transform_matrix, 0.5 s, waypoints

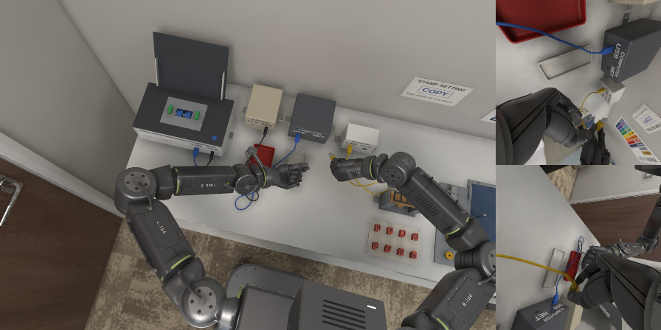R 526 -44 158, 60 36 -71, -67 72 -19, 3, tips 13 27 104, 13 49 106, 6 38 53, -8 35 47, -18 35 42. L 493 43 151, 44 -86 26, -6 26 96, 13, tips 13 -22 105, 13 -57 105, 5 -36 62, -8 -34 56, -18 -33 50. Base. Camera 140 138 1159, 30 7 -95, 24 -97 1
right matrix: -0.444 -0.666 0.600 0.526 -0.591 0.721 0.363 -0.044 -0.674 -0.194 -0.713 0.158; gripper: 0.003; thumb: 0.013 0.027 0.104; index: 0.013 0.049 0.106; middle: 0.006 0.038 0.053; ring: -0.008 0.035 0.047; little: -0.018 0.035 0.042
left matrix: 0.897 -0.063 0.438 0.493 0.438 0.261 -0.860 0.043 -0.059 0.963 0.262 0.151; gripper: 0.013; thumb: 0.013 -0.022 0.105; index: 0.013 -0.057 0.105; middle: 0.005 -0.036 0.062; ring: -0.008 -0.034 0.056; little: -0.018 -0.033 0.050
base: 0.000 0.000 0.000

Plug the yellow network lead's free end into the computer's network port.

right matrix: -0.557 -0.504 0.660 0.533 -0.441 0.853 0.279 -0.031 -0.704 -0.135 -0.697 0.132; gripper: 0.000; thumb: 0.016 0.048 0.096; index: 0.017 0.030 0.097; ring: -0.008 0.036 0.046
left matrix: 0.878 -0.014 0.478 0.497 0.443 0.396 -0.804 0.085 -0.178 0.918 0.354 0.130; little: -0.017 -0.033 0.050
